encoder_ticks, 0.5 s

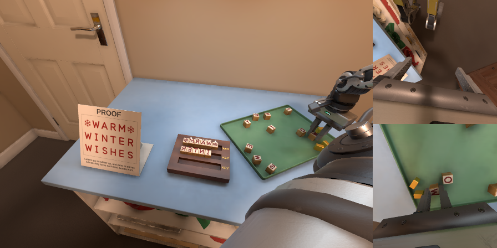R joints 31 110 -84 78 -54 49 -122, 153 -679 32, 0 0 -100, 97 -24 0, 21. L joints -21 132 46 133 -49 76 -118, 283 189 277, 0 0 -100, 0 100 0, 110. Torso joints 355. Base. Head -37 43. Camera 106 -51 474, 58 -44 -68, -61 -79 0
2405,3304,1094,2934,1438,2602,663,21,1813,3555,2574,3556,1491,2914,706,110,355,0,0,2048,1622,2537

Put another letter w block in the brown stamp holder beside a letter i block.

2392,3375,1156,3000,1424,2646,708,12,1812,3555,2574,3555,1491,2914,706,110,355,0,0,2048,1623,2537
